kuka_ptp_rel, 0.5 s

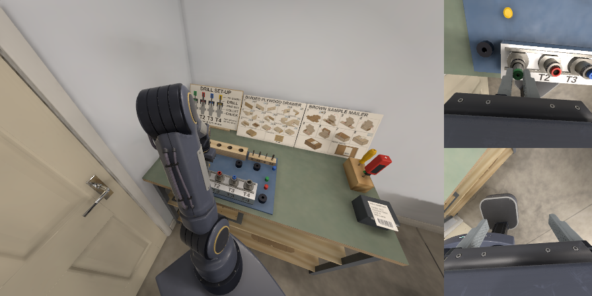R joints 9 4 14 94 -21 85 8, 391 -278 1197, 0 0 -100, 0 -100 0, 110. L joints 22 5 -36 115 -11 45 -15, 229 495 1000, 0 0 -100, 57 -82 0, 18. Torso joints 581. Base. Head 54 45. Camera 20 66 1597, 42 57 -71, 80 -59 0

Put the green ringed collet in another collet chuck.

L: PTP_REL {A1 1.72, A2 3.37, A3 -0.08, A4 0.97, A5 2.74, A6 -4.17, A7 -2.53}
L: GRIP(0.4)
